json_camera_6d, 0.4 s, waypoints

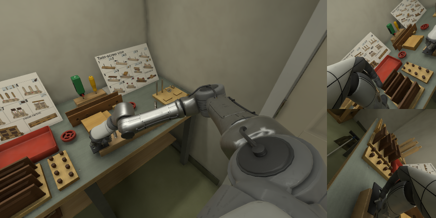R -294 165 760, -22 54 81, -89 22 -39, 0, tips 18 39 122, 19 62 124, 7 47 74, -11 45 66. L -521 175 348, 0 76 65, 35 60 -71, 8, tips 17 -33 123, 18 -68 123, 6 -47 80, -11 -43 71. Base. Head -41 40. Camera 1477, 0 -76 -65
{"right": {"position": [-0.294, 0.165, 0.760], "rotation": [0.389, 0.813, -0.434, -0.894, 0.218, -0.392], "gripper": 0.000, "thumb": [0.018, 0.039, 0.122], "index": [0.019, 0.062, 0.124], "middle": [0.007, 0.047, 0.074], "ring": [-0.011, 0.045, 0.066]}, "left": {"position": [-0.521, 0.175, 0.348], "rotation": [0.936, -0.227, 0.269, 0.352, 0.604, -0.715], "gripper": 0.008, "thumb": [0.017, -0.033, 0.123], "index": [0.018, -0.068, 0.123], "middle": [0.006, -0.047, 0.080], "ring": [-0.011, -0.043, 0.071]}, "base": [0.000, 0.000, 0.000], "head": [-0.711, 0.701]}

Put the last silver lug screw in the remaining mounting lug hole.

{"right": {"position": [-0.293, 0.168, 0.763], "rotation": [0.389, 0.813, -0.434, -0.894, 0.218, -0.392], "gripper": 0.000, "thumb": [0.018, 0.041, 0.121], "index": [0.019, 0.059, 0.123], "middle": [0.007, 0.047, 0.075], "ring": [-0.011, 0.045, 0.066]}, "left": {"position": [-0.521, 0.175, 0.348], "rotation": [0.936, -0.227, 0.269, 0.352, 0.605, -0.714], "gripper": 0.008, "thumb": [0.017, -0.033, 0.123], "index": [0.018, -0.068, 0.123], "middle": [0.006, -0.047, 0.080], "ring": [-0.011, -0.043, 0.071]}, "base": [0.000, 0.000, 0.000], "head": [-0.708, 0.701]}
